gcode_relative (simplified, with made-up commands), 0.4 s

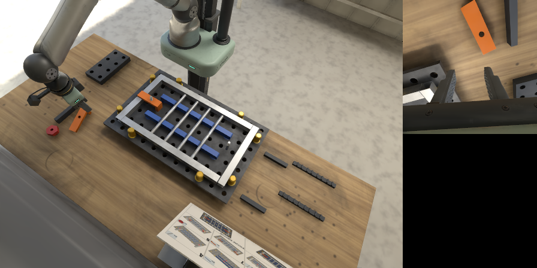R 623 -31 114, -21 -5 -98, -17 -98 8, 44. Base. Camera 829 557 807, -44 -22 -87, -55 83 7

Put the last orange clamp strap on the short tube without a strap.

G91 G1 X32.3 Y-30.1 Z-13.9 A3.7 B3.0 C15.8 S43.8
